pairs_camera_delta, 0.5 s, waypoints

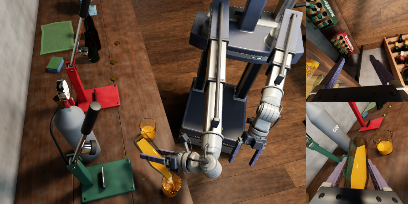R -13 194 841, -80 -3 60, 60 -10 79, 60. L 363 245 919, -22 87 45, 97 18 12, 80. Camera 932, -1 -58 -82

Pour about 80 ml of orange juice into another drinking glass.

R: position x=+1 y=-2 z=-2 rotation rx=+1.9 ry=+0.0 rz=+0.1 grip=-11 | L: position x=+0 y=-1 z=+0
